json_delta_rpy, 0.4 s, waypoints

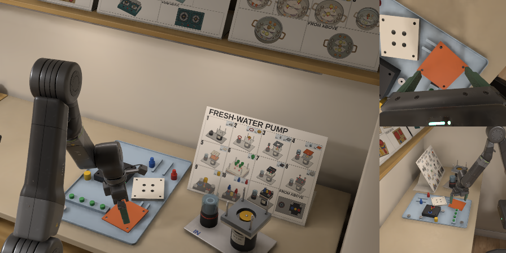R 479 -80 51, 12 -12 -99, -89 -44 -5, 110. Base. Camera -711 -540 1219, 81 17 -56, 23 -97 4

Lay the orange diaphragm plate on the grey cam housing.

{"arm": {"position": {"x": -1.1, "y": 0.8, "z": -0.2}, "rotation": {"roll": 7.0, "pitch": 0.7, "yaw": -24.6}}}
